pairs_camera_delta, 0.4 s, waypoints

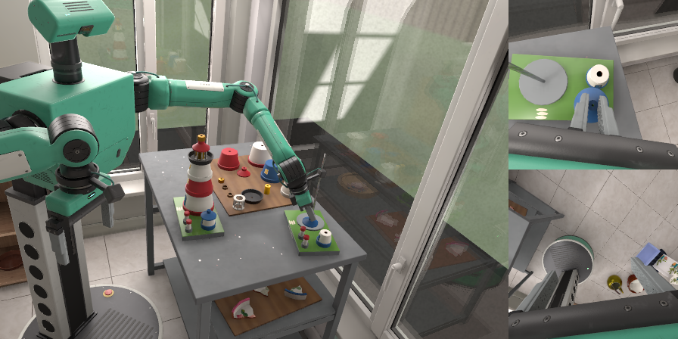R -320 131 748, -11 86 50, -36 43 -83, 110. L 206 164 1393, 40 79 47, 3 50 -86, 14. Base. Camera 945, 11 -86 -50

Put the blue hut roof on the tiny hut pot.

R: position x=+0 y=+0 z=+0 | L: position x=+57 y=+27 z=+8 rotation rx=-1.5 ry=+9.9 rz=+5.2 grip=-6 | base forward=+0 left=+0 turn_left=+0.0
